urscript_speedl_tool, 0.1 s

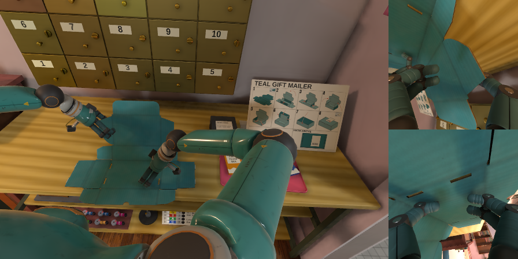R -154 643 456, -50 86 4, -27 -11 -96, 46, tips 0 -32 130, 12 32 131, -12 31 131. L -315 525 592, 47 81 34, -53 -5 85, 46, tips 0 32 131, 12 -31 130, -12 -31 131. Base. Camera 651, 3 66 75, 100 -4 0

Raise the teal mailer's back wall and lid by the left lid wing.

speedl(in_tool([0.000, 0.000, 0.000, 0.00, 0.00, 0.00]), a=5) # right
rq_move(157) # right
set_thumb([0.000, 0.000, 0.000]) # right
set_index([0.000, 0.000, 0.000]) # right
set_middle([0.000, 0.000, 0.000]) # right
speedl(in_tool([0.029, -0.129, -0.106, 0.06, 0.19, 1.09]), a=5) # left
rq_move(164) # left
set_thumb([0.000, 0.000, 0.000]) # left
set_index([0.000, 0.000, 0.000]) # left
set_middle([0.000, 0.000, 0.000]) # left
set_base([0.000, 0.000, 0.00])
